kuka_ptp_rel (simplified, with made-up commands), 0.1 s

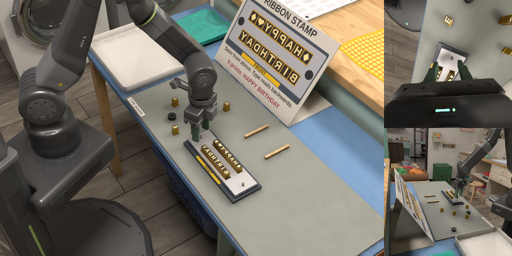R joints 44 39 103 -1 38 43, 317 -337 75, 0 -1 -100, 100 6 0, 47. Torso joints 445. Base. Camera -471 -849 1072, 57 39 -72, 56 -83 -1

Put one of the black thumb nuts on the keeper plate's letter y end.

PTP_REL {A1 -3.44, A2 -0.89, A3 1.86, A4 0.36, A5 -0.85, A6 -3.97}
GRIP(38.4)
